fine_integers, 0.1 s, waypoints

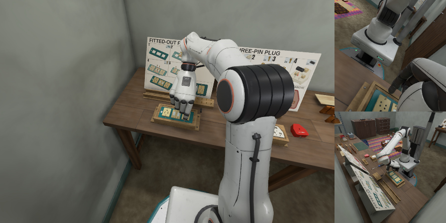R 493 169 78, 1 -2 -100, -100 5 -1, 38, tips 22 25 177, 21 107 179, 9 62 98, -14 58 87, -31 56 78. Base. Camera 18 172 606, 65 13 -75, 20 -98 0
49278,16918,7804,21616,-22704,323,3847,2184,2502,17650,2130,10732,17854,932,6226,9829,-1426,5788,8682,-3084,5633,7846,0,0,0

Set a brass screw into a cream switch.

49184,16863,8817,21590,-22693,318,3853,2084,2502,17650,2137,10679,17851,932,6226,10429,-1426,5888,9082,-2984,5633,8046,13,-1,-1
